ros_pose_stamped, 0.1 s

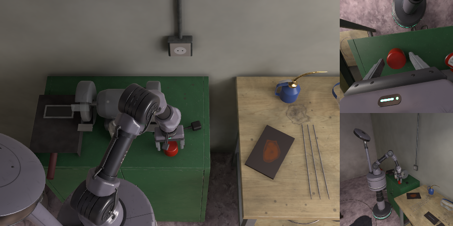R 311 -291 46, 0 1 -100, 14 99 0, 84. Camera -443 -192 1763, 47 -7 -88, -22 -98 -4
pose: {position: {x: 0.3112, y: -0.2908, z: 0.0459}, orientation: {x: -0.070, y: -0.998, z: -0.002, w: 0.002}}
gripper: {position: 0.0837}

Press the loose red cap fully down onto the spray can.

pose: {position: {x: 0.3111, y: -0.2907, z: 0.0359}, orientation: {x: -0.070, y: -0.998, z: -0.001, w: -0.001}}
